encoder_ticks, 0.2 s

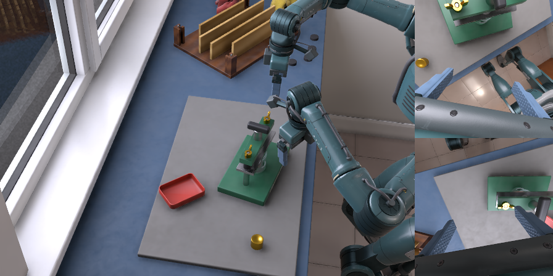R joints 102 13 -87 80 -79 98 -112, 481 -14 243, 0 0 -100, 0 100 0, 110. L joints 86 59 -66 112 107 -101 15, 395 222 241, -6 -24 -97, -65 -73 22, 110. Torso joints 327. Base. Camera 428 1337 1305, 13 -71 -69, -98 -19 1
3210,2198,1057,2955,1146,3159,769,110,3026,2723,1300,3322,3271,904,2223,110,327,0,0,2048

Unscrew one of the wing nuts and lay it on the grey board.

3209,2198,1057,2956,1146,3159,769,110,3109,2656,1221,3305,3259,895,2202,110,328,0,0,2048
